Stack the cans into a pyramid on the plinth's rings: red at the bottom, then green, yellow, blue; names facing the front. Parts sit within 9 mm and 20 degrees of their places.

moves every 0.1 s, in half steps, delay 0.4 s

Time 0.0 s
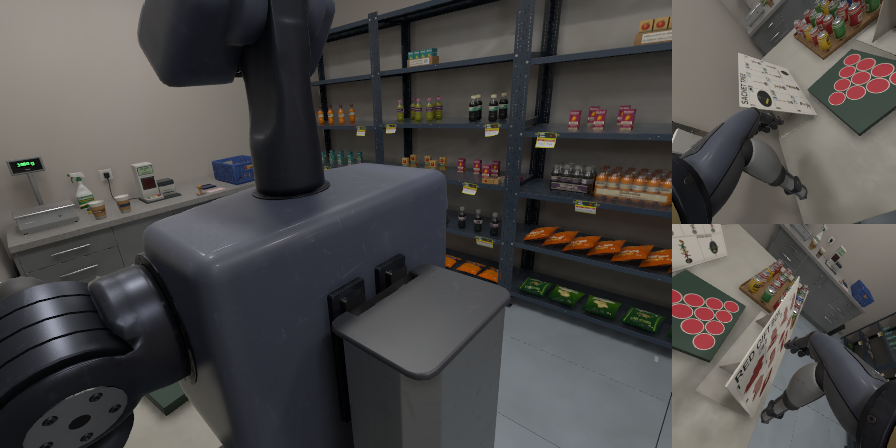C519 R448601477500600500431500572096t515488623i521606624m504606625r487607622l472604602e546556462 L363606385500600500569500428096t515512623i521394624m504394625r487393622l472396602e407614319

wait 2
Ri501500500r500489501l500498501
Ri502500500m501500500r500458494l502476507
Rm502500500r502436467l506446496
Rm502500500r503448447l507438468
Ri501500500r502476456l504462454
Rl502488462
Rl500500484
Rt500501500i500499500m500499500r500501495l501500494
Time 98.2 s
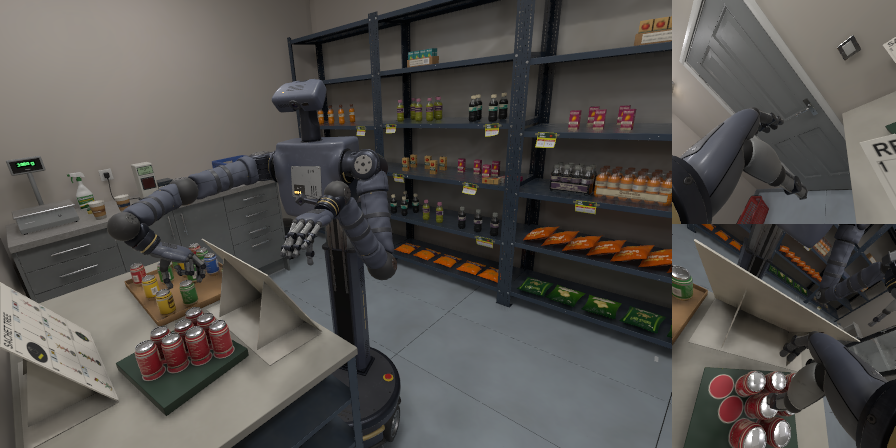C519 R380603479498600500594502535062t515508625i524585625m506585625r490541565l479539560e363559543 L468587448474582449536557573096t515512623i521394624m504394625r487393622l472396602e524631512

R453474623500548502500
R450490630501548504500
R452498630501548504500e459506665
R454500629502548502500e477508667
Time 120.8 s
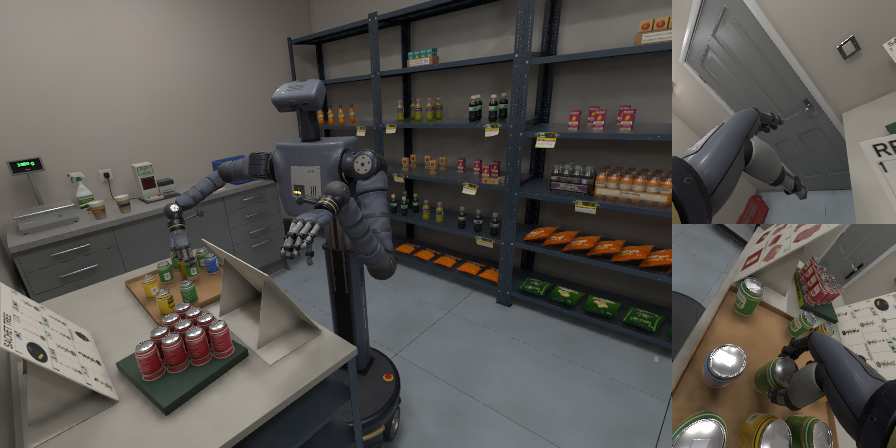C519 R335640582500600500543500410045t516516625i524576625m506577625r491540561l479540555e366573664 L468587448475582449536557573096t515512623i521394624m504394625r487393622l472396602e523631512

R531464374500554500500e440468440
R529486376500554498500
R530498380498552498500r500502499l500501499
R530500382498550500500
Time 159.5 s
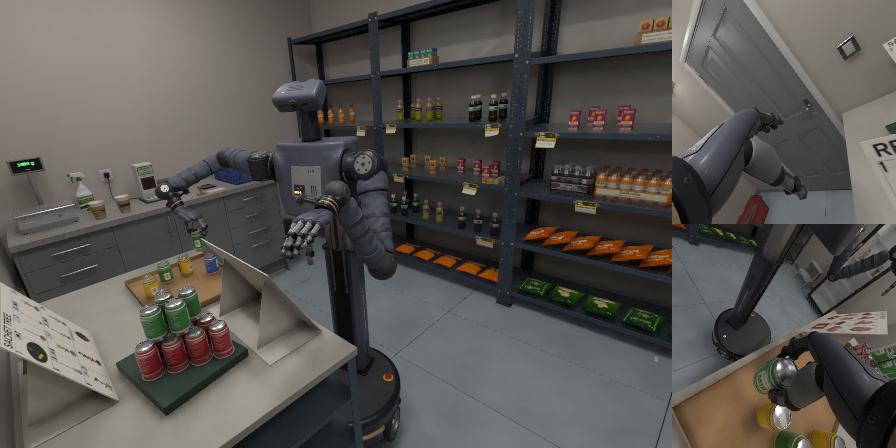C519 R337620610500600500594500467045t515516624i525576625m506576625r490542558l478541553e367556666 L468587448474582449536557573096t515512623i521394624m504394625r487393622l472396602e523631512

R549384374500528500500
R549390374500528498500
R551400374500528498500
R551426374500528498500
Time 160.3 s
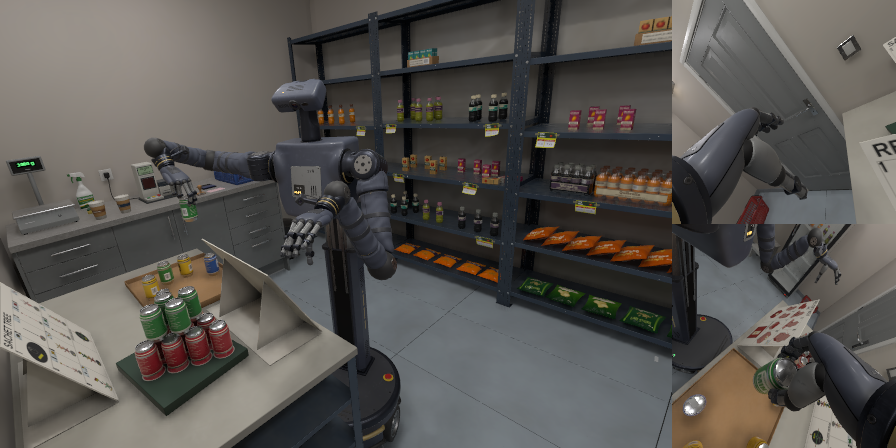C519 R357574558500600500574500433045t515516624i525576625m506576625r490542556l478542551e349556645 L468587448475582449536557573096t515512623i521394624m504394625r487393622l472396602e523631512

R549502372500528500500e474494385
R549500372498528500500
R549500374498528500500
R549500374498528500500
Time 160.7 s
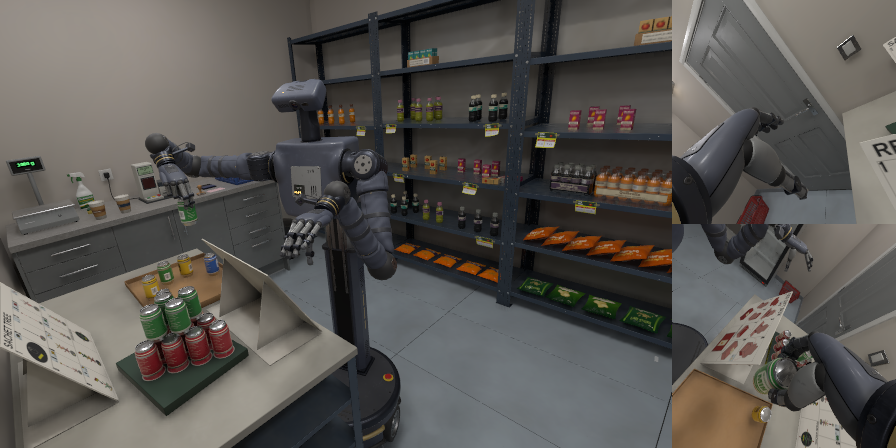C519 R368573531500600501559500419045t515516624i525576625m506576625r490542556l478542551e339557623 L468587448475582449536557573096t515512623i521394624m504394625r487393622l472396602e523630513

R549502374498530502500
R549502374498530502500e524476379
R547502373498528500500
R545504375500528500500
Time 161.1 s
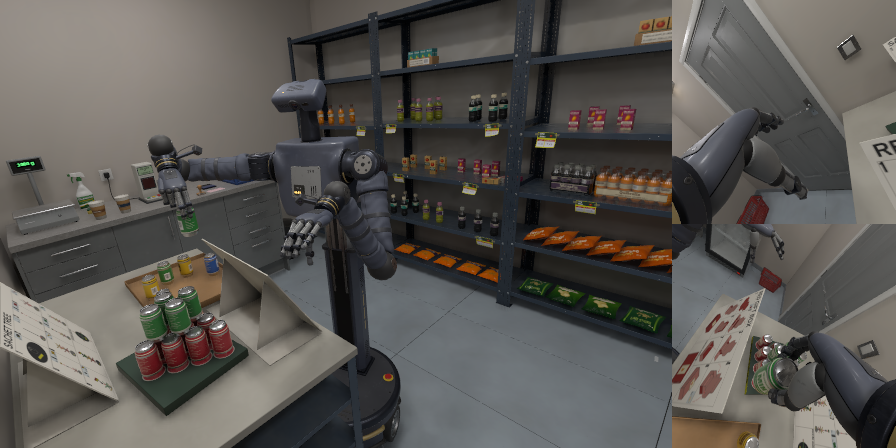C519 R379573504501600500541500409045t515516625i525576625m506576625r490542556l478542551e337555596 L468587448475582449536557573096t515512623i521394624m504394625r487393622l472396602e523631512

R546510377500528502500
R540530390498528502500
R529558417498530502500
R514582448498530502500t503527494m500487497r500501500
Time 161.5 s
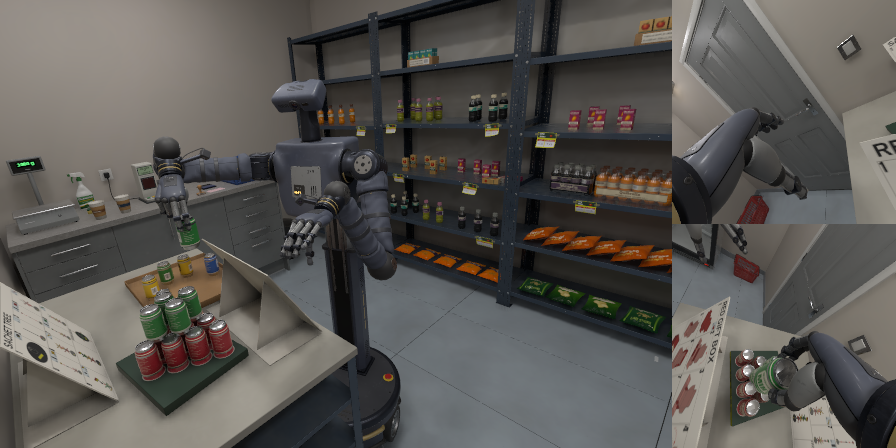C519 R390573477501600501522500402045t515516625i525576625m506576625r490542556l478542551e345551569 L468587448475582449536557573096t515512623i521394624m504394625r487393622l472396602e523631512

R502596479498528502500e506532489
R495602497498524502500e498536498 Le500500500
R494602501498518500500e496542503 Le500500502
R496598501500512500500
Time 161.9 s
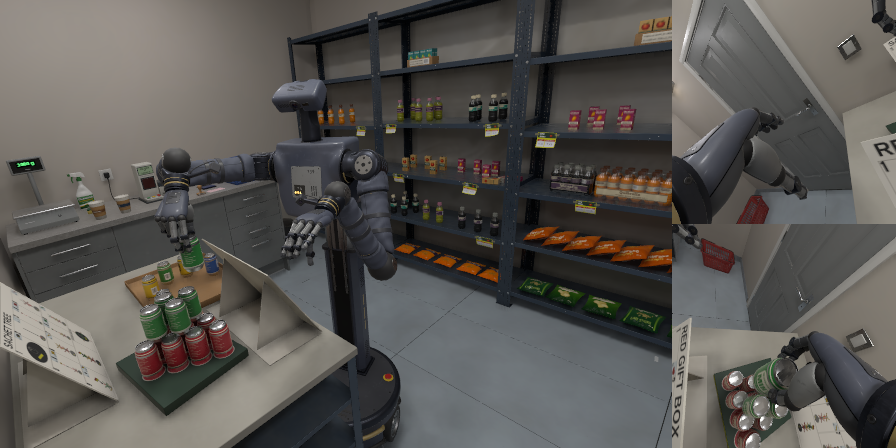C519 R397586461501600500501500400045t516516625i525576625m506576625r490543556l478542551e354553553 L468587448474582449536557574096t515512623i521394624m504394625r487393622l472396602e523631512

R498592500
R500572500
R498546502
R498520502
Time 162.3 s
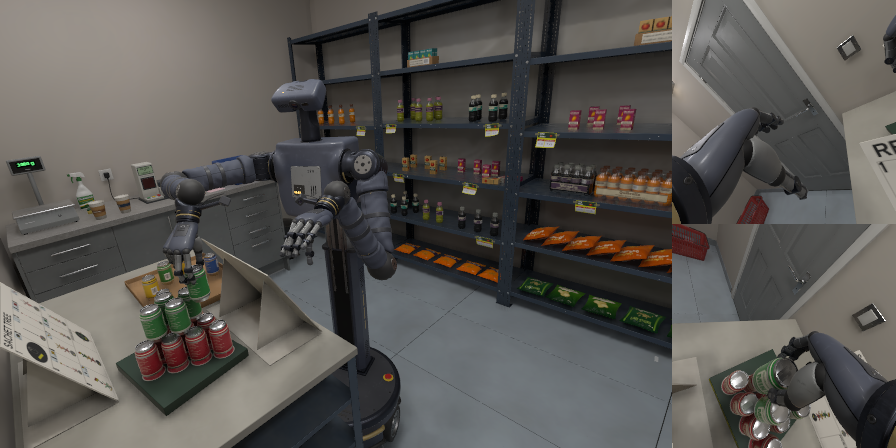C519 R396607461500600500489500401045t516516625i525576625m506576626r490543556l478542551e354561553 L468587448474582449536557573096t515512623i521394624m504394625r487393622l472396602e523631512

R500506502
hold
hold
hold
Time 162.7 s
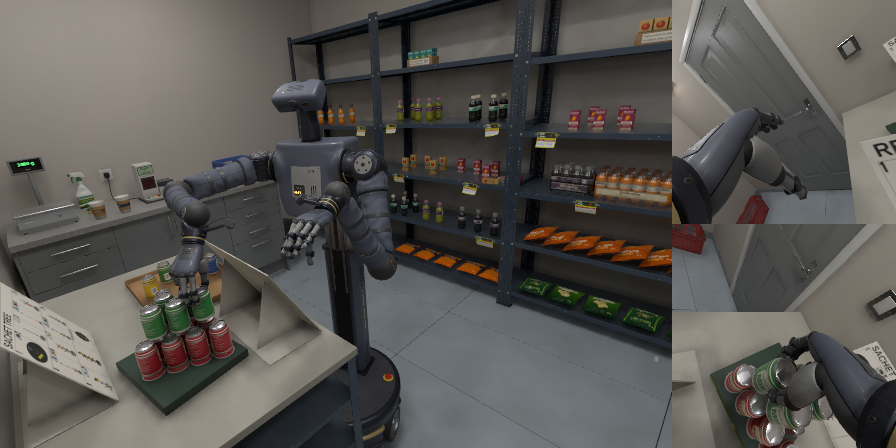C519 R396616461500600500489500401045t516516625i525576625m506576626r490543556l478542551e354567554 L468587448474582449536557573096t515512623i521394624m504394625r487393622l472396602e523631512

R498506500
R496514501
R494516501
R494510499t501521496i498490498m500491497
R498508500t500507499i499496499m500497499
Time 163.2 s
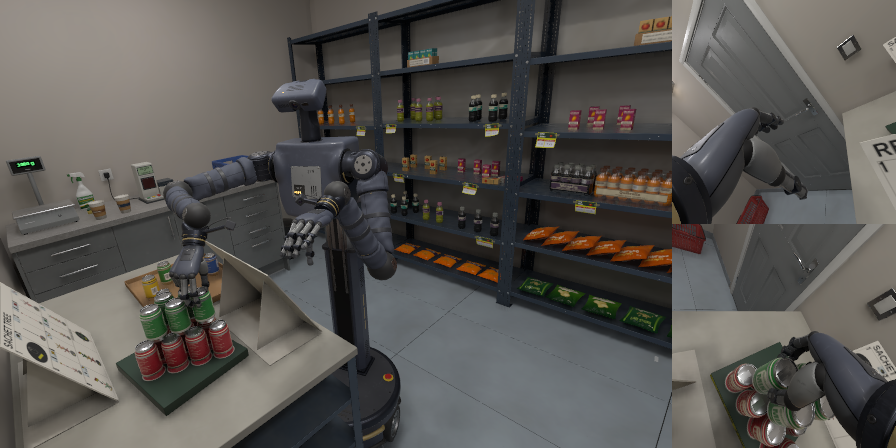C519 R396617461500600500489500401045t516516625i525576625m506576626r490543556l478542551e354568554 L468587448474582449536557573096t515512623i521394624m504394625r487393622l472396602e523631512

R500506502t500499500i500501500m500501500
Rt500498500i500502500m500502500
Rt500497500i500503500m500503500
Rt500496500i500504500m500504500
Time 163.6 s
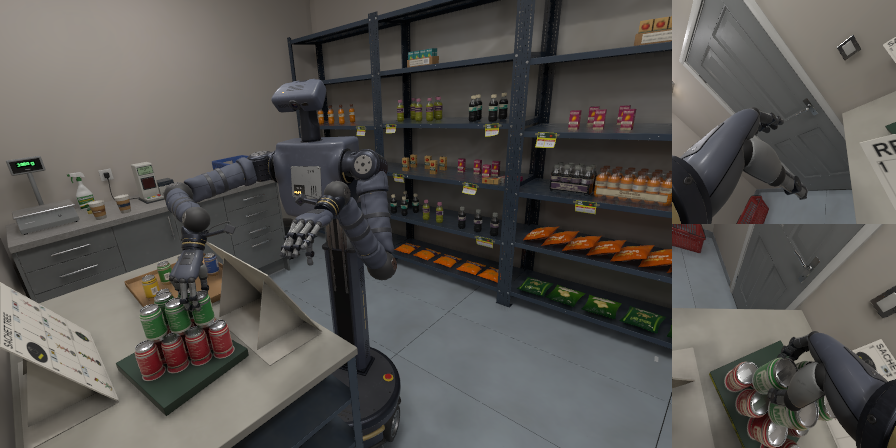C519 R395620461500600500489500401046t516515625i524576625m506576625r490543556l478542551e354569554 L468587448474582449536557573096t515512623i521394624m504394625r487393622l472396602e523631512

Rt500496500i500505500m500506500r500498503l500498504
R500500500t499498500m500504500r500498506l500499503
Ri499502500r500499504l501498506
R500492500t499498500i499502500m500502500r500500502
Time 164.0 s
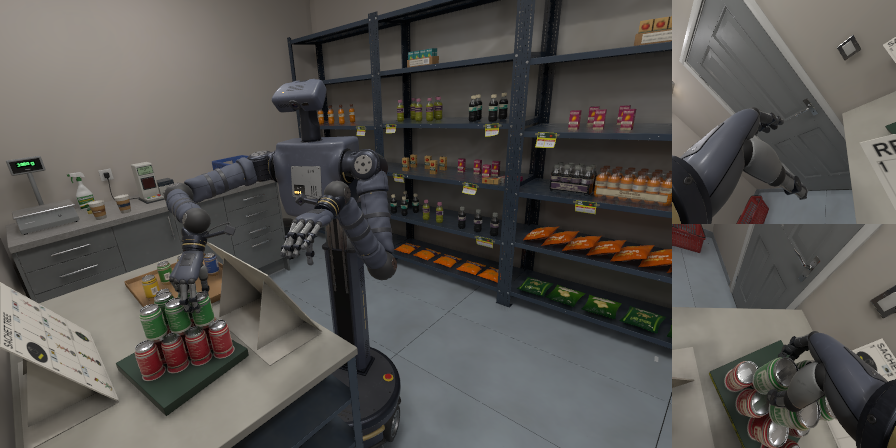C519 R395620461500600500489500401053t516512625i525580625m506580626r490543556l478542551e354569554 L468587448474582449536557573096t515512623i521394624m504394625r487393622l472396602e523631512

R500478502r500500502l500500503
R500454502i500502500l500500502e496474501
R500426502r500500502e497454496
R495424507500498500500r500500502e493462505
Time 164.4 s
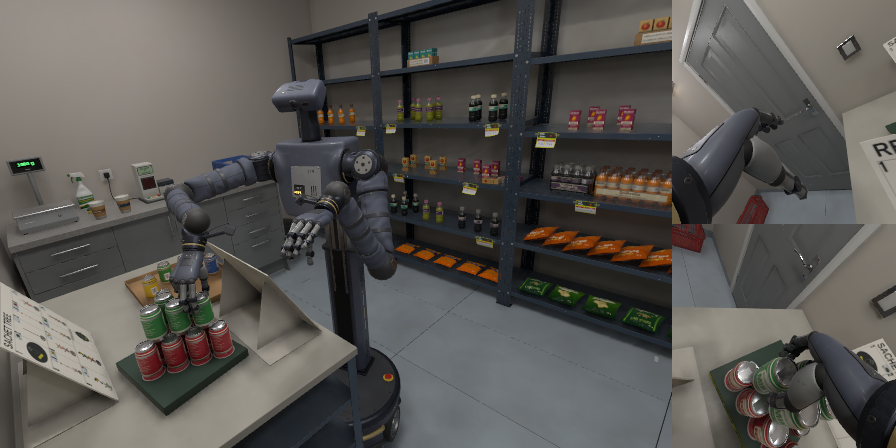C519 R395620461500600500489500401059t515510625i524584625m506584626r490541561l479539557e354569554 L468587448474582449536557573096t515512623i521394624m504394625r487393622l472396602e523631512

R486452521500496500500r500500502l501500501e484480521
R468486545500490500500r500500502e468492547
R445510574500484500500
R428522593500480500500r500499501
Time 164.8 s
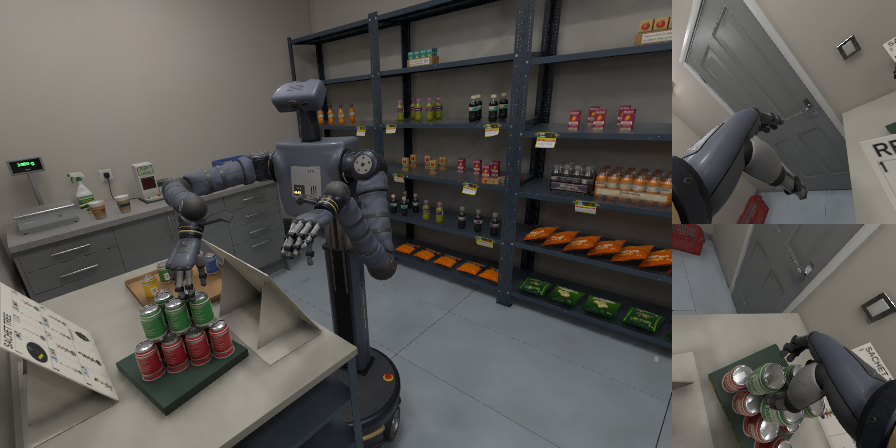C519 R395606462500600500490500400062t515508625i524585625m506585625r490541564l478539559e353562554 L468587448474582449536557573096t515512623i521394624m504394625r487393622l472396602e523630513

R424526604502478500500r500499501
R425528608502476500500
R425526606500476500500
R424528604500478500500e484494627
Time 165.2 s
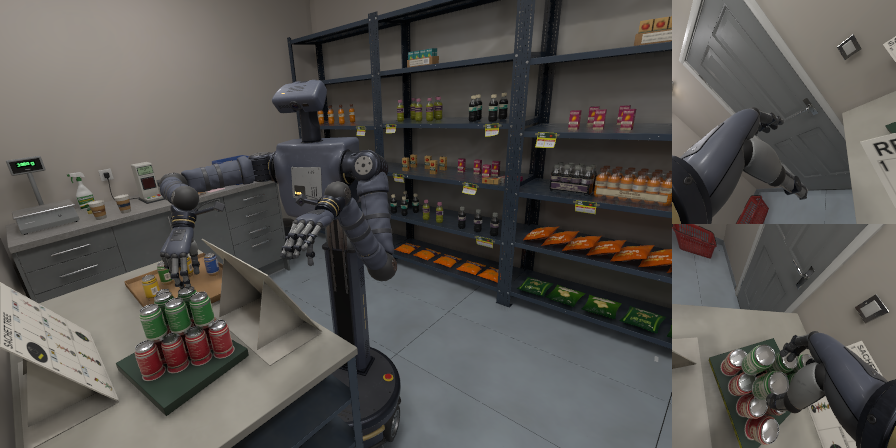C519 R384607476500600499500499400062t515508625i524585625m506585625r490541565l479539559e344563571 L468587448474582449536557574096t515512623i521394624m504394625r487393622l472396602e523631512

R424528604502478500500
R422528605502476500500
R423528607502476500500
R422526605500476500500
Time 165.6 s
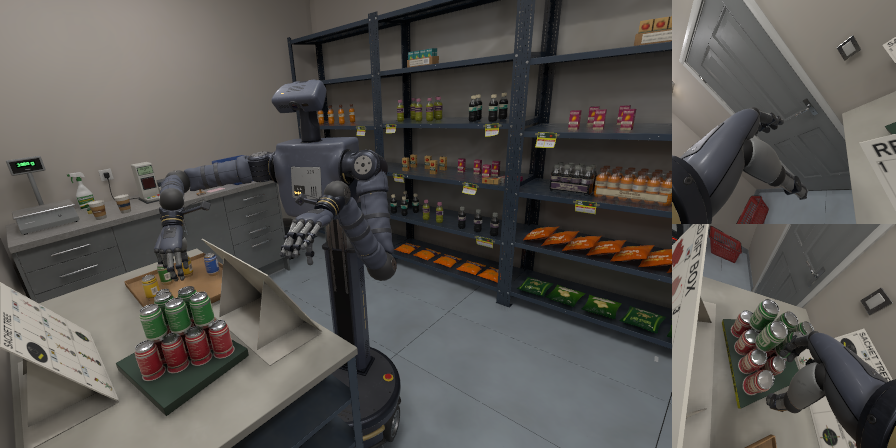C519 R368613499499600499518499402062t515508625i524585625m506585625r490540566l479539559e337564599 L468587448474582449536557573096t515512623i521394624m504394625r487393622l472396602e523631512

R422528605500476500500
R424528604500476500500
R424528604502476500500
R424528604502476500500
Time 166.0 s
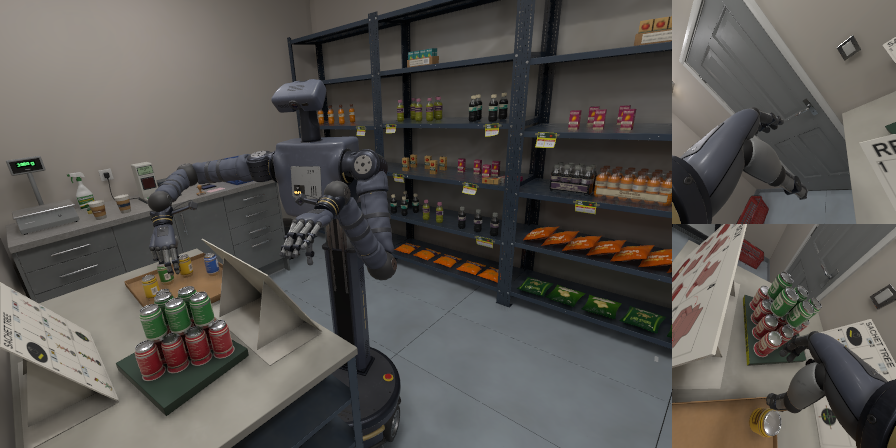C519 R349620525500600499536500407062t515508625i524585625m506585625r490540566l479539559e339563623 L468587448474582449536557573096t515512623i521394624m504394625r487393622l472396602e523631512

R424528604500476500500
R423528607500476502500
R422528605500476502500
R424528604502476500500
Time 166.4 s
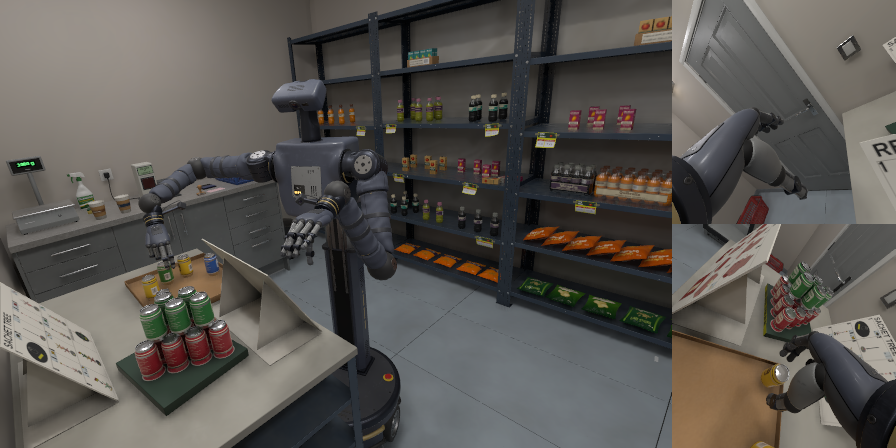C519 R334625544500600500550500413062t515508625i524585625m506585625r490540566l479539559e344559636 L468587448474582449536557573096t515512623i521394624m504394625r487393622l472396602e523631512

R426528602502476500500
R434526590500480500500
R448524569500484502500
R468522545502490502500
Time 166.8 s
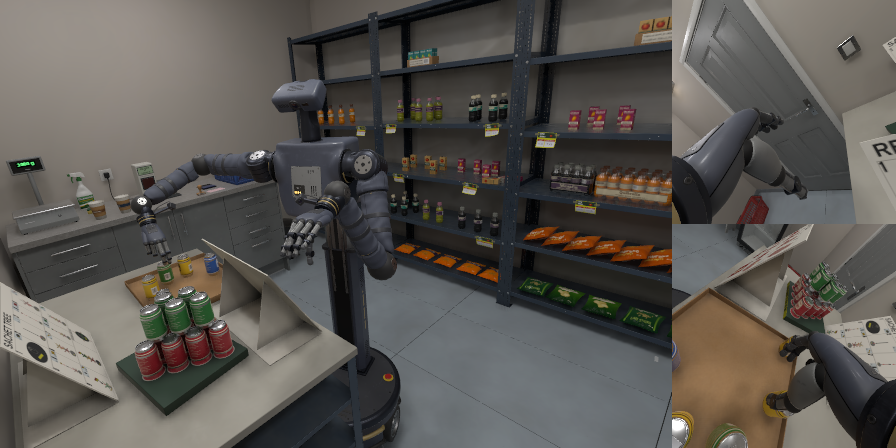C519 R318631567500600500564500423062t515508625i524585625m506585625r490540566l479539559e346558641 L468587448474582449536557573096t515512623i521394624m504394625r487393622l472396602e523631512

R485524519502494502500
R497520505
hold
hold
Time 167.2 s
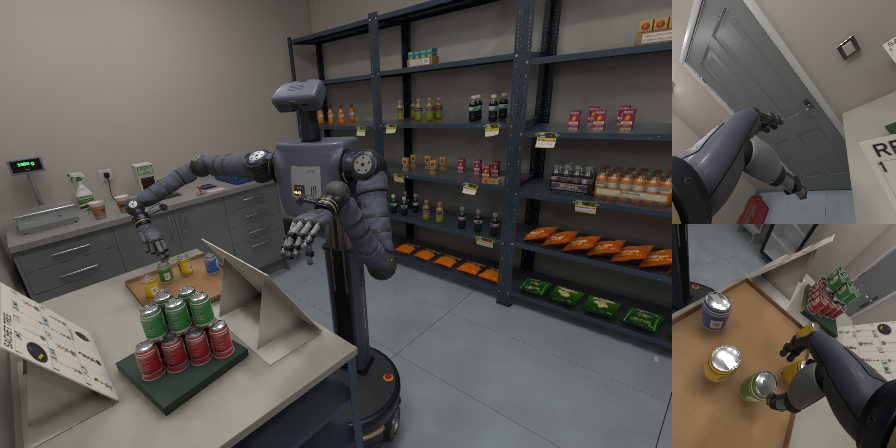C519 R306637584500600500573500431062t515508625i524585625m506585625r490540566l479539559e345559638 L468587448474582449536557573096t515512623i521394624m504394625r487393622l472396602e523631512

hold
R500524500
R500546500i500499500m500499500
R500550500t500505500i500497501m500497500r500500499
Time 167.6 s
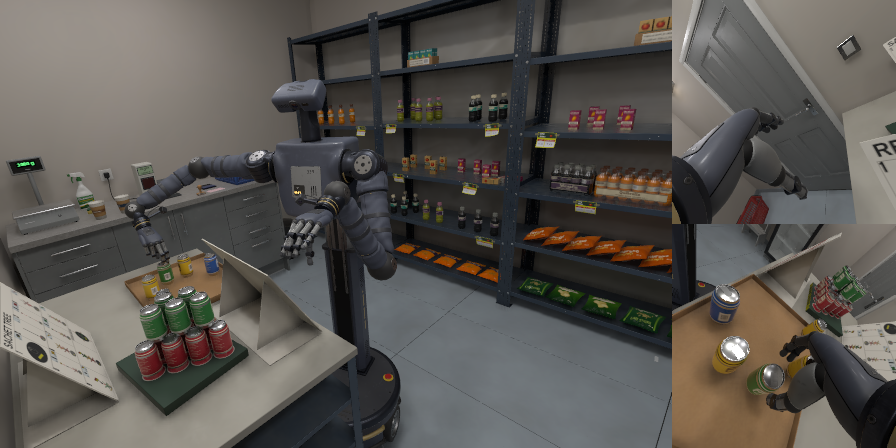C519 R306639584500600500573500432062t515508625i524585625m506585625r490540566l479539559e344560637 L468587448474582449536557573096t515512623i521394624m504394625r487393622l472396602e523631512

R500538500t500503500i500496500r500501500
R500524502t500511500i500488500m500489500r500500501
R502510500t500511500i500488500m500488500r500500501
Rt500511500i500489500m500489500
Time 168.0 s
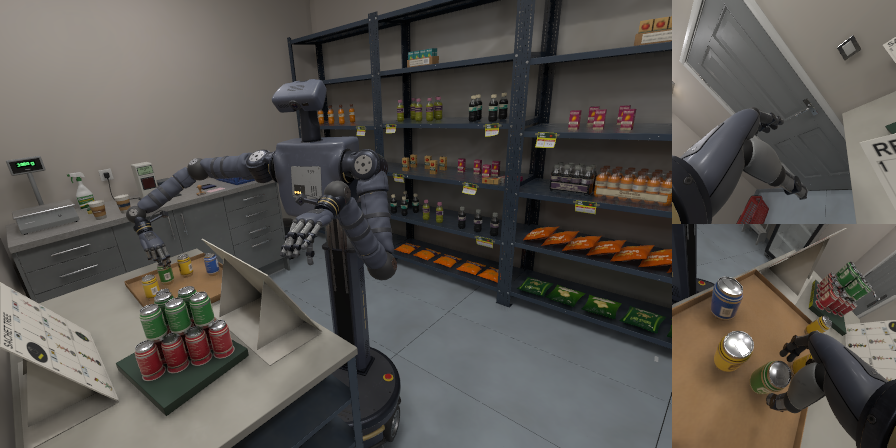C519 R306647584500600500573500432061t515509625i524584625m506584626r490540566l479539559e343562634 L468587448474582449536557573096t515512623i521394624m504394625r487393622l472396602e523631512

Rt500505499i499499499m500499499r500500499
Rt501516497i499495498m500495497r500500497l500500498
Rt502526494i498491498m500491496
Rt502526494i499488498m500488496r500500497l501500497
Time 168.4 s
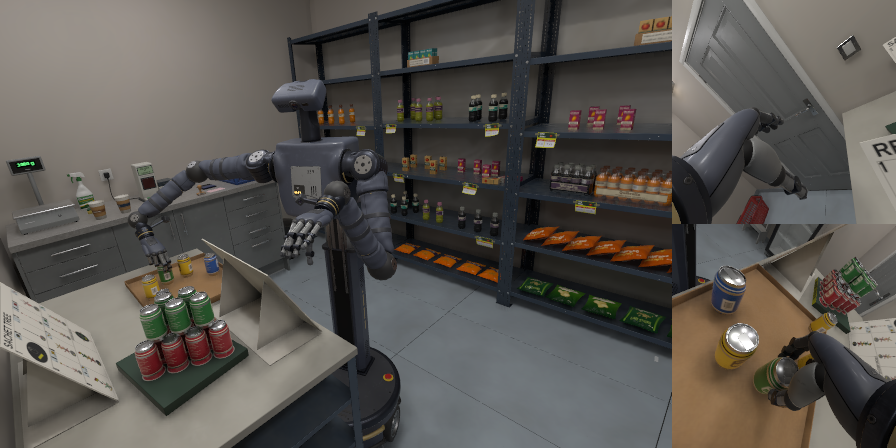C519 R306650584500600500573500432047t515514625i524576626m506576626r490540566l479539559e343563633 L468587448474582449536557573096t515512623i521394624m504394625r487393622l472396602e523631512

Rt502526494i499485497m500486496r500500497
R502492500r500500497l501501498
R500480500r500500497l500500498
R500454498500502500500t502526494i498486498r500500497l500500498
